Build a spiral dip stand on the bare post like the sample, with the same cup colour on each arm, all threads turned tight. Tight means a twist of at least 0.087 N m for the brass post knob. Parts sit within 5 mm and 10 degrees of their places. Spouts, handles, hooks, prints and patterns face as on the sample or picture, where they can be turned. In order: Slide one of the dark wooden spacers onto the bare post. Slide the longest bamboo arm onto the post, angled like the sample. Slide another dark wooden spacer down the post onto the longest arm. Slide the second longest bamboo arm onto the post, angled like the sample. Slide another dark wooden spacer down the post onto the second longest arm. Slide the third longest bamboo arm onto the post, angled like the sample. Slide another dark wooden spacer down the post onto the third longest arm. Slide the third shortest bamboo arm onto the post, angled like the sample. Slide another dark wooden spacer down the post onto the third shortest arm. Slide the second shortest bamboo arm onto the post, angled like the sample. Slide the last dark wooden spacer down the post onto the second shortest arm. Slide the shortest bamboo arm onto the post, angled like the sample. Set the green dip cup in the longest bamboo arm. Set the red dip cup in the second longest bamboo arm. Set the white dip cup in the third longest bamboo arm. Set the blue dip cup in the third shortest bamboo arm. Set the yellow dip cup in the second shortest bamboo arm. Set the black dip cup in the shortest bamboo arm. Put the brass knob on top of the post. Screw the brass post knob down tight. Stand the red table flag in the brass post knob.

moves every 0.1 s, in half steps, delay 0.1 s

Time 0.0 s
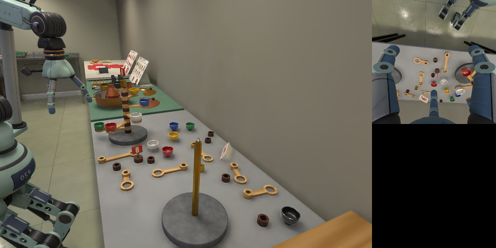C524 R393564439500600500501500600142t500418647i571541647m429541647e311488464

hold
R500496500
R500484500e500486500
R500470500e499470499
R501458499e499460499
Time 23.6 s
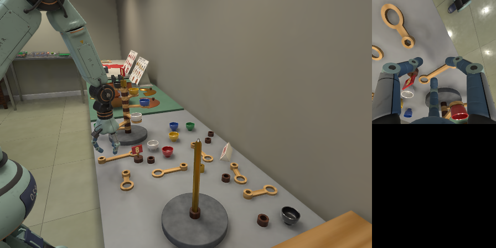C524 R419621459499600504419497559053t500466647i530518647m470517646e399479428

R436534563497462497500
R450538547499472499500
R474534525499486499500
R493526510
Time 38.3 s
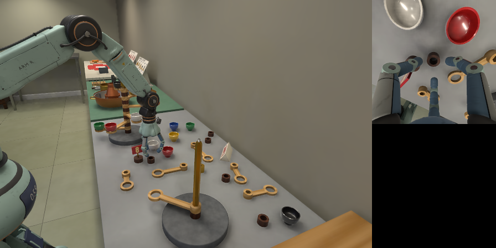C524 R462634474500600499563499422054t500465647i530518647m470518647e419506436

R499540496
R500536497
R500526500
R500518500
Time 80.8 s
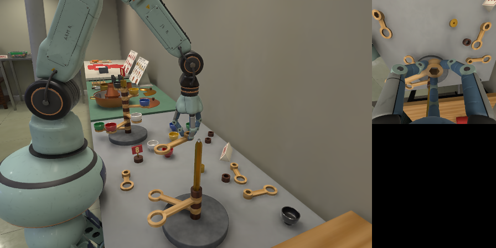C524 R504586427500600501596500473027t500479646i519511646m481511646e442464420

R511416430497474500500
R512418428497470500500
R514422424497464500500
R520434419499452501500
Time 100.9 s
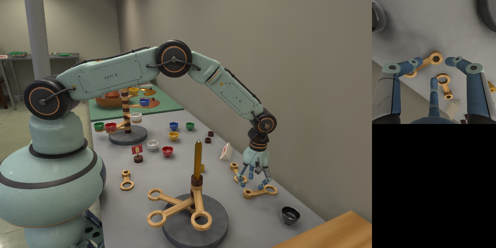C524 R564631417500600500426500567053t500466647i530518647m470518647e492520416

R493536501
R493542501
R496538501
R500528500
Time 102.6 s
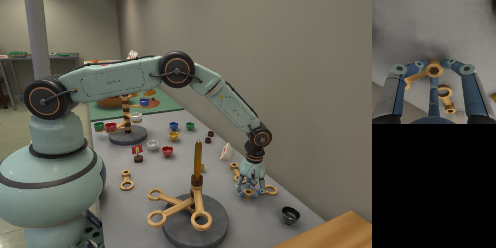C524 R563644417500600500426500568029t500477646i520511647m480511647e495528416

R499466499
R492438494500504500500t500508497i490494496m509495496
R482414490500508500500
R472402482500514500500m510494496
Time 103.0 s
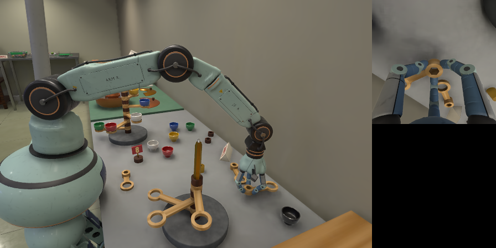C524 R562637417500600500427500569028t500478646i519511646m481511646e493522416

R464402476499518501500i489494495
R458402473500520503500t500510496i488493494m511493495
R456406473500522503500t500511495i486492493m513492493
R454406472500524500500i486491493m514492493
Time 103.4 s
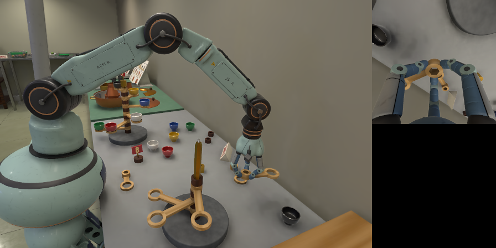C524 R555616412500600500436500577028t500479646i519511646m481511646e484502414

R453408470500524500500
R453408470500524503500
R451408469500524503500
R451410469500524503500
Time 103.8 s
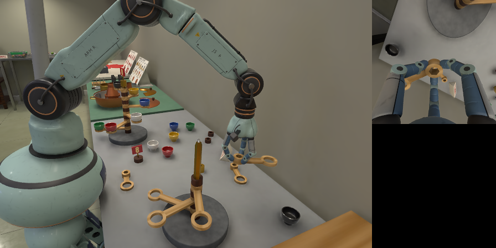C524 R545596406501600500451500587027t500479646i519511646m481511646e472486411

R449410469500526500500
R447410467500526500500
R444412467499526501500
R442418464500528503500
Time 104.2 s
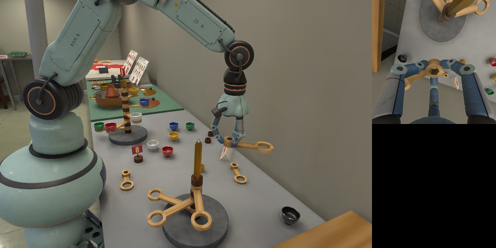C524 R534576399501600500468500595027t500479646i519511646m481511646e457473410

R440428463501528501500
R442446464500526500500
R446464469499524501500
R463482478500518503500
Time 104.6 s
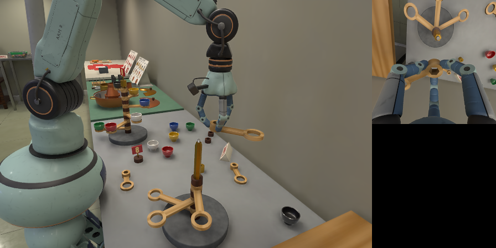C524 R521561392501600500488500599027t500479646i519511646m481511646e442464409

R478492485500510503500
R490498493
hold
hold
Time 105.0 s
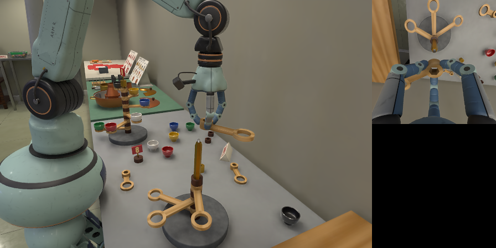C524 R515558388500600500497500600027t500479646i519511646m481511646e438462409

hold
R500500500
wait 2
R489508494499500499500
R479518489
R476530487500500497500
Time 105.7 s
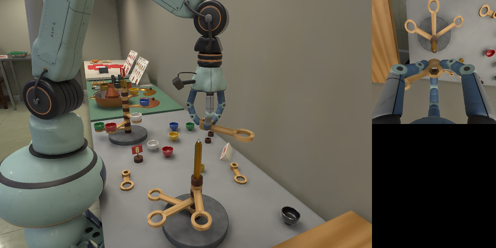C524 R514559388500600499497501600027t500479646i519511646m481511646e437462409

R479538487499500499500
R486538491499500499500
R496532498
R500528500
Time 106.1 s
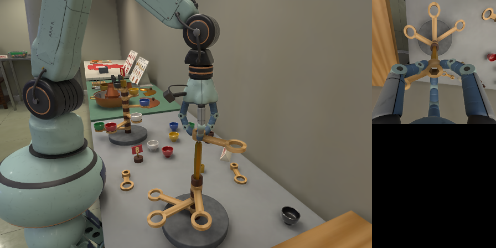C524 R510566385502600499497501600027t500479646i519511646m481511646e436462408

R501526499
R500534497507500499500
R500544497517500501500
R500546494527500502500
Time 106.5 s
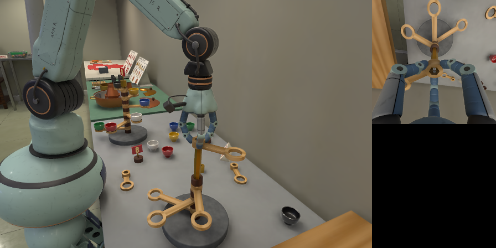C524 R510573385502600501497499600027t500479646i519511646m481511646e440463407

R499544493532500502500
R499544490537500501500
R499544490538500503500
R499546490540500501500t500508497i486489492m514489492
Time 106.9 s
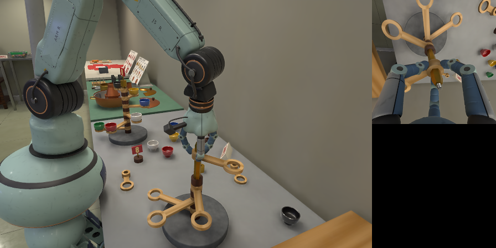C524 R510582385500597523497477597027t500481645i520512647m481513646e448468400

R500548492540500501500
R500554492531500501500
R499558493523500501500t500504500
R499548496514500500500
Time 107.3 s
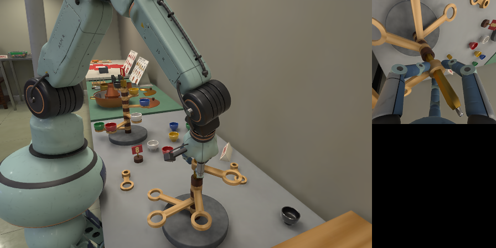C524 R510592384499589546497454589027t500484642i520514647m481515647e458477389

R499534499
R500520500
Rt500501502i484486491
hold
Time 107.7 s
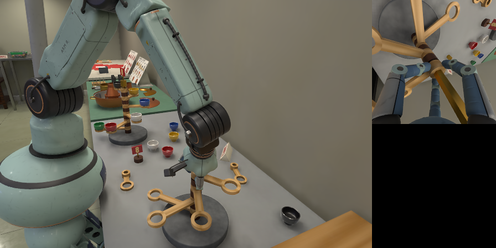C524 R510599384499586551497449586028t500485642i520515647m481516647e462481385

Rt500500502m516485490
Rm517485489
R500500500500500500500
Rt500500502i482487489m516486490
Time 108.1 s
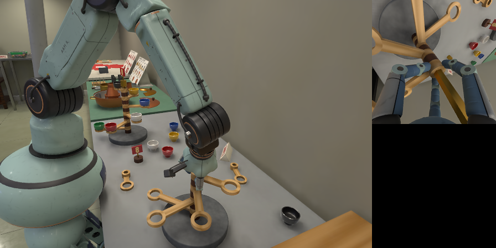C524 R510599384499586550497450586028t500484642i521515648m481516647e462481385

hold
hold
R500500500500500500500
hold
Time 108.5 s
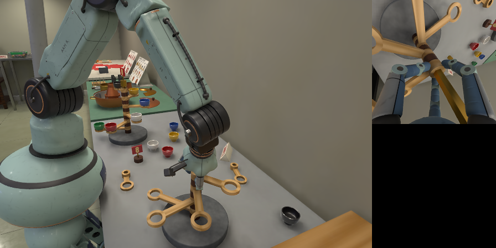C524 R510599384499587549497451587028t500484643i520514648m481515647e462481386

Ri481488489m517486489
hold
Ri482489490m517487490
R500502500506500500500t500500501i491494496m508494496
R501504499508502500500t500499500i501500500m499500500
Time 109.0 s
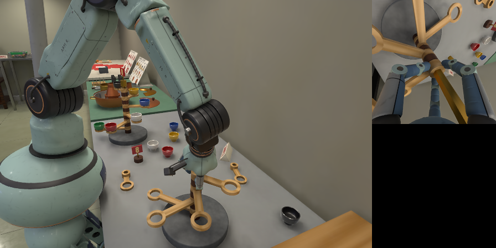C524 R510599384499588548497452588028t500484643i520514648m481515647e462480386

R501504499510502502500t500497500i502501500m498501500
R500504500506500500500t500495501i503502500m496501500
R500496494t500485503i509504499m490504499
R501484483t500483504i508503499m491502499
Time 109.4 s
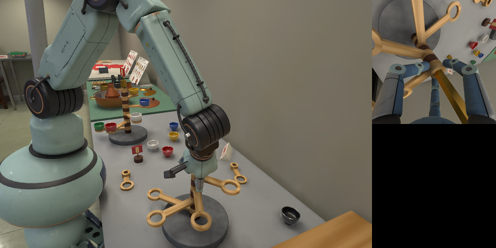C524 R510599384499586551497449586035t500480643i523516648m477517648e462481385

R500466465t500489503i506501499m494501499
R502450449i502499499
R504430449496496498500m500499500
R505410462493490498500t500499500
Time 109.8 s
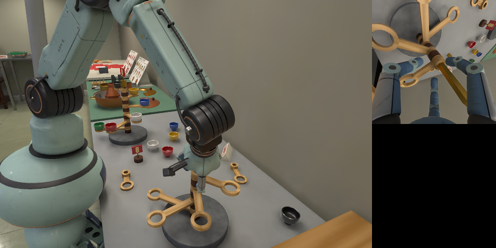C524 R510591375499586551497449586053t500466646i530518647m470518647e460480383

R507396488490486495500m500499500
R510394510489482494500
R516410540488480493500
R523432569488482493500
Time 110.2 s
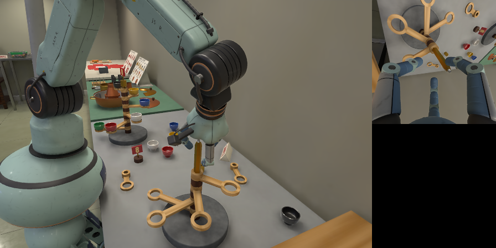C524 R512569374498590544485456589053t500466646i530517646m470517647e452473388

R530460590486488494500
R532490601486492494500
R529514604487496495500
R526526604490500498500
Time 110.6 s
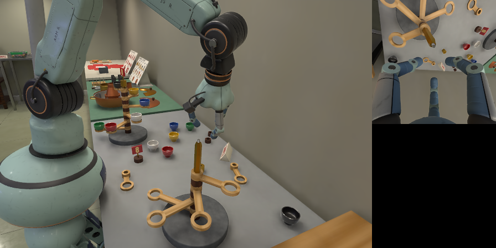C524 R518563393498594534476467591053t500466646i530517646m470517647e447467400

R522532603493504498500
R519538602493506498500
R517542602492504500500
R517542600492504500500
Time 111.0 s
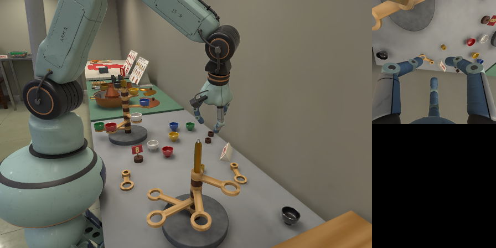C524 R523570415500596527478474594053t500466646i530517646m470517647e448467409

R515542598493502498500
R514544599493500498500
R512544601493500498500
R512546601493498498500
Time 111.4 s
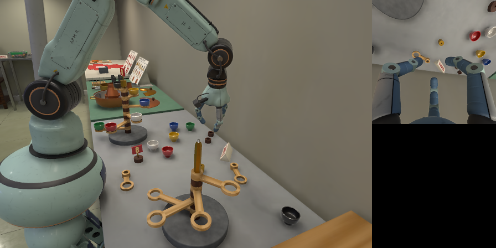C524 R526580436500598521478480595053t500466646i530517646m470517647e453470417

R514546599494498497500
R514546599494498497500
R512546601494496497500
R509546601494496500500
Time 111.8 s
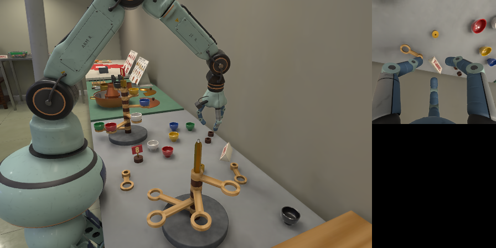C524 R529590458501599515476485596053t500466646i530517646m470517647e460476428

R511546599494498500500
R512546598496498498500
R511548599496500498500
R510546598496500498500
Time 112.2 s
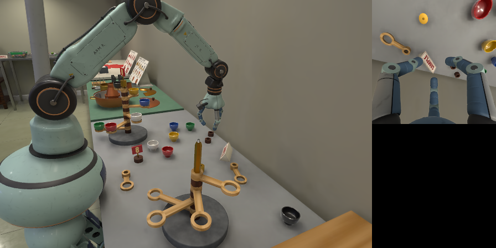C524 R532600479501599511474490596053t500466646i530517646m470517647e467486440

R510546598496502498500
R508548599496502498500
R508550599496504498500
R508552596497506500500
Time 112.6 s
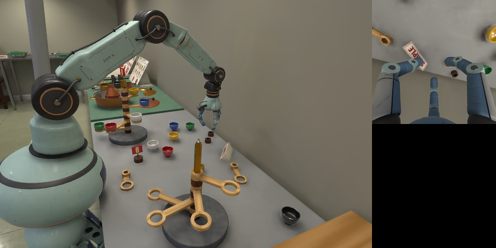C524 R534610501502600507476494597053t500466646i530517646m470517647e471500454

R508554594499508499500
R507556589500508497500
R505558578499508499500
R504558560499508499500
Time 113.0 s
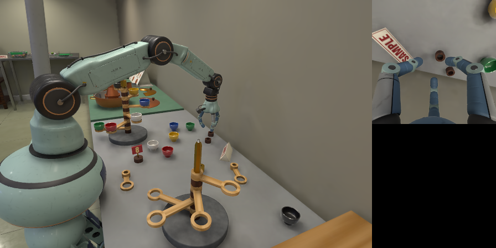C524 R536622521503600504481496598053t500466646i530517646m470517647e473520466

R503546535
R502534514500502497500
R501518501
R500508500500500500500
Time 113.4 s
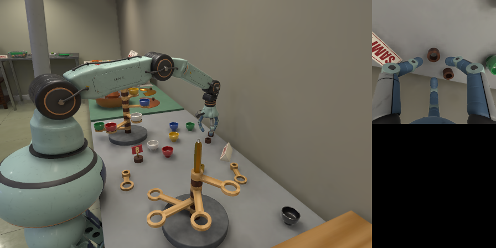C524 R536631527504600503484498599053t500466646i530517646m470517647e474535472

hold
hold
hold
R499512499
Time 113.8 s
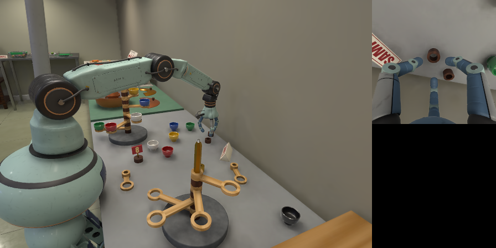C524 R536631527504600503484498599053t500466646i530517646m470517647e474536472

R499526499
R500538497
R500542497
R499536499
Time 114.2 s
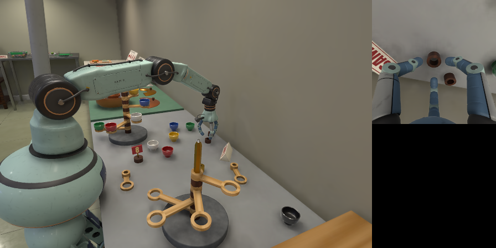C524 R536637527503600503484498599053t500466646i530517646m470517647e474540472

R499528499
R500522500
R500518500
hold
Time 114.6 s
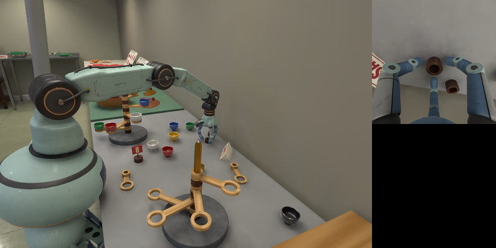C524 R536643526503600503484498599053t500466646i530517646m470517647e474545472

hold
hold
Rt500511500i490494500m510494500
hold
Rt500512500i490494500m511494500
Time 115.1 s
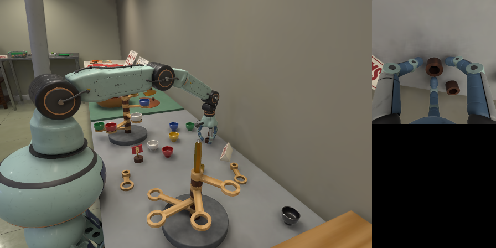C524 R536644526504600503484498599049t500468647i529516647m472516647e474545472

R500498500t500502500i497499499m503498499
R500484500t500505498i493496497m507496497
R499466496t500508496i489493495m509494495
R498442477500502500500i490494496m509495496
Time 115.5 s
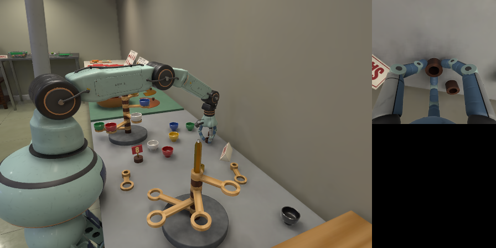C524 R536643526504600503484498599032t500476647i521513646m480511646e474544472

R496426455499506501500t500507497i491494496
R492422433499508501500t500507497m509495496
R490428419499510501500i491493495
R490434413499510501500t500508497i489492495m510494496
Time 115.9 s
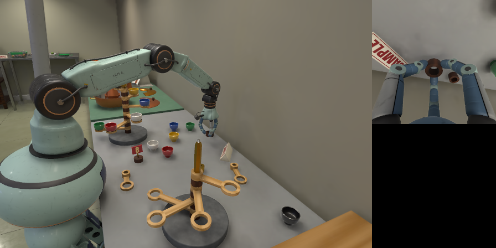C524 R535628518504600503488498599030t500477646i520512646m481511646e474524467

R489438409497512503500t500510496i488492494m512494495
R486442409497512503500i487492494
R487444408499514501500
R487446408499514501500m511493495
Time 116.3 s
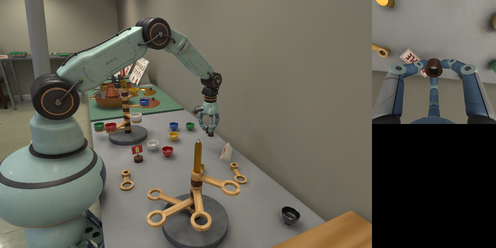C524 R532615498503600502496498600029t500477646i520512646m481511646e471503456

R486444406499516501500t500509497i489493495m509494496
R486446406499516501500t500510496i488492494m511494495
R487446408499518501500i487491494m511493495
R486446406497518500500
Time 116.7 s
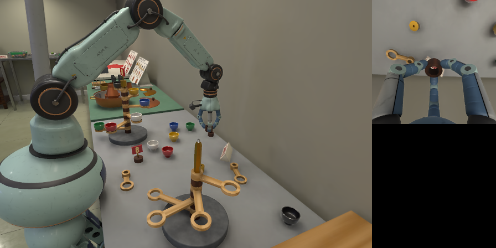C524 R529603478503600502508498600029t500477646i520512646m481511646e466488444

R488446405497520500500
R486448406499520501500
R485448405499522501500
R485448405499522501500
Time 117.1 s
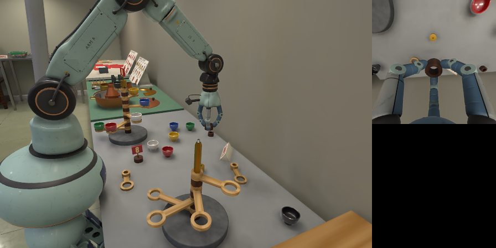C524 R526591458504600501522498597029t500477646i520511646m481511646e459477433

R486448406499524501500
R485448405499524501500
R483450406499524501500
R482450405500526500500
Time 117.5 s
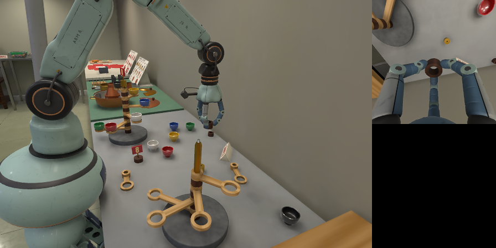C524 R522580437503600500539498592029t500477646i520511646m481511646e450469423

R483452406500528500500
R483452403499528501500
R483454403499528501500
R480456403499528499500
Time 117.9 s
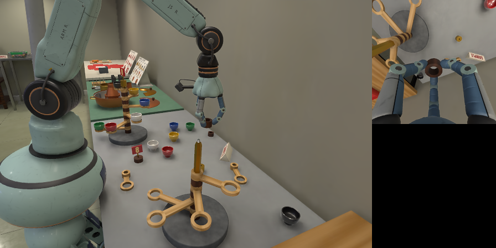C524 R518570416504600500557498582029t500477646i520511646m481511646e441464416

R482460405499528499500
R483468415500526500500
R488478432499522501500
R490486454499516501500
